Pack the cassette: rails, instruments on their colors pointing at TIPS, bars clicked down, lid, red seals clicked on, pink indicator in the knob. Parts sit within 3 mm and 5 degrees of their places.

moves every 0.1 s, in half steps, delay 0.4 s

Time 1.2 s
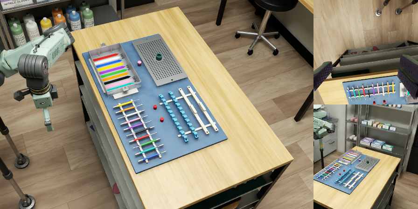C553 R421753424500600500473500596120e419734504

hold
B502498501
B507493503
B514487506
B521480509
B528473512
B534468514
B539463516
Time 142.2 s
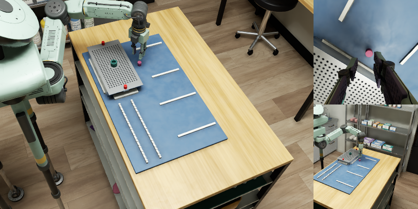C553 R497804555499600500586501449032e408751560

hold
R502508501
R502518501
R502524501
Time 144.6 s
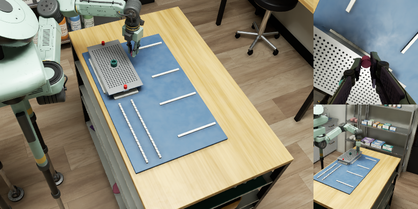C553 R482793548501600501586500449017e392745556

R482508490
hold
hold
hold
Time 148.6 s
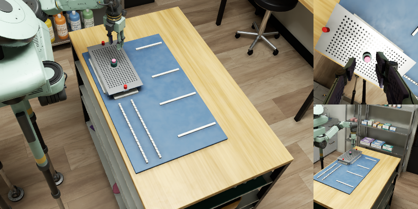C553 R471775552500600500586500449049e385743554

R503498507
hold
R500500500502500501500
hold
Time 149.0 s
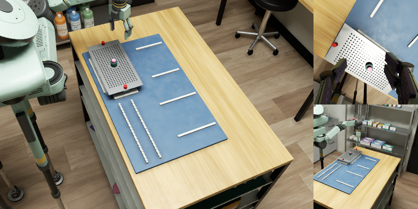C553 R474771562500600500586500449084e391743555

hold
hold
hold
hold
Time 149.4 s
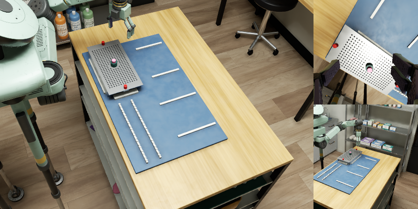C553 R474771562500600500586501449099e391743555

hold
hold
hold
hold
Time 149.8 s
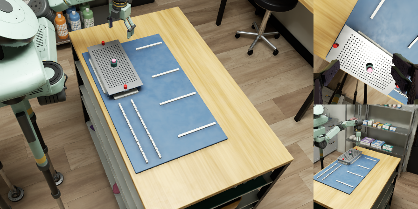C553 R474771562499600500586501449099e391743555

hold
hold
hold
hold
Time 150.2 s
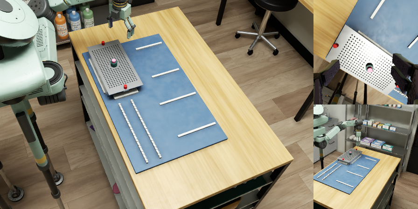C553 R474771562499600500586501449099e391743555

done
